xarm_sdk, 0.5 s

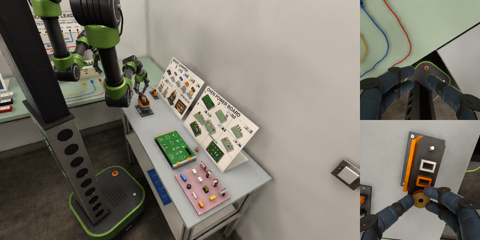R 438 70 130, -4 1 -100, -100 0 4, 13, tips 0 -16 144, 12 13 145, -12 14 146. L 346 387 192, 0 0 -100, 55 -83 0, 16, tips 0 17 146, 12 -16 147, -12 -16 147. Base. Camera -245 -851 847, 59 49 -64, 68 -73 7
right.set_servo_cartesian([438.1, 70.2, 130.4, 177.4, 0.3, -90.1])
right.set_gripper_position(87)
right.move_thumb(0.0, -16.4, 144.2)
right.move_index(11.5, 13.3, 145.5)
right.move_middle(-11.5, 13.9, 146.2)
left.set_servo_cartesian([345.7, 387.3, 191.8, 180.0, 0.1, 33.5])
left.set_gripper_position(106)
left.move_thumb(0.0, 16.9, 145.9)
left.move_index(11.5, -15.7, 146.7)
left.move_middle(-11.5, -16.2, 146.6)
base.move(0.0, 0.0, 0.0)

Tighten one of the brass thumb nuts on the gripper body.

right.set_servo_cartesian([437.3, 68.4, 130.5, 177.4, 0.1, -134.7])
right.set_gripper_position(0)
right.move_thumb(0.0, 10.6, 130.2)
right.move_index(11.5, -6.7, 136.5)
right.move_middle(-11.5, -10.1, 135.2)
left.set_servo_cartesian([345.5, 387.6, 191.7, 180.0, 0.1, 33.5])
left.set_gripper_position(105)
left.move_thumb(0.0, 16.8, 145.9)
left.move_index(11.5, -15.5, 146.3)
left.move_middle(-11.5, -16.1, 146.2)
base.move(-0.1, 0.0, 0.0)
